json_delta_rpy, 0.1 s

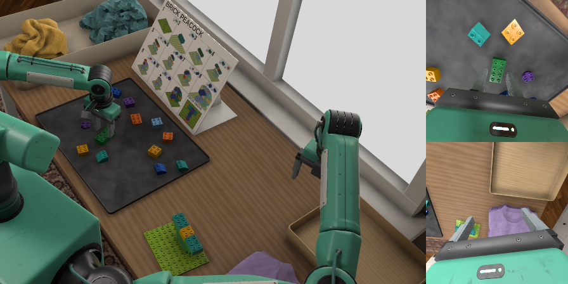R 623 -416 279, 0 0 -100, 0 -100 0, 110. L 577 277 47, 1 0 -100, -8 100 0, 43. Camera -204 -578 1225, 60 34 -73, 58 -81 10

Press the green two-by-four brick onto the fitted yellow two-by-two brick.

{"left": {"position": {"x": -0.4, "y": -0.8, "z": -7.1}}}
